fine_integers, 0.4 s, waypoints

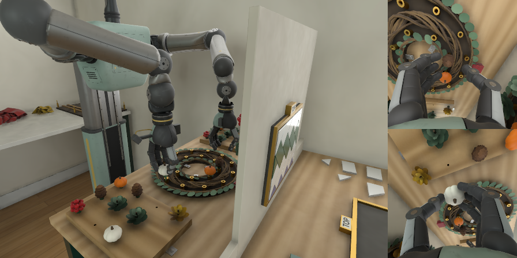R 507 -246 125, 1 0 -100, -94 34 -1, 36, tips 0 -23 144, 23 18 145, 0 31 147, -23 19 145. L 580 42 101, 1 -1 -100, 100 2 1, 47, tips 0 29 145, 23 -30 146, 0 -35 147, -23 -29 146. Base. Camera 893 -709 470, -49 80 -34, 85 52 0
50717,-24609,12454,-17937,25681,-64,3601,0,-2311,14385,2303,1843,14483,0,3060,14714,-2303,1886,14517,58027,4201,10052,21897,22350,-49,4655,0,2876,14469,2303,-3014,14620,0,-3549,14724,-2303,-2862,14632,0,0,0

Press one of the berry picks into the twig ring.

51525,-11678,12619,-17970,25718,-32,2109,0,301,13273,2303,1063,14257,0,391,13830,-2303,805,14179,60346,16183,10580,17863,25708,-38,5849,0,3656,14469,2303,-3514,14625,0,-3796,14650,-2303,-3503,14631,-3,11,-2
